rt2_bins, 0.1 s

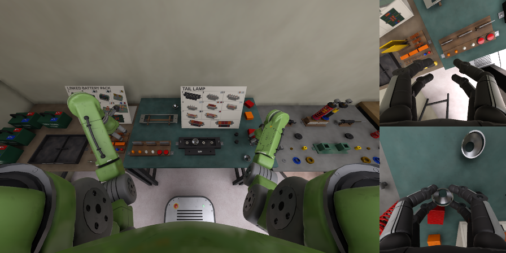R 477 -422 60, 0 0 -100, -1 100 0, 20, tips 20 -17 146, 18 19 146, -18 21 146, -18 -20 146. L 433 365 249, 14 7 -99, -42 -90 -12, 40, tips 18 28 146, 18 -28 146, -18 -28 146, -18 28 146. Base. Head 0 57. Camera 104 -1 821, 54 0 -84, 0 -100 0

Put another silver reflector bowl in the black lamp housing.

0 129 145 136 128 128 128 244 128 128 128 128 128 128 128 128 128 128 128 128 128 128 128 128 128 128 174 128 128 128 128 128 128 128 128 128 128 128 128 128 128 128 128 128
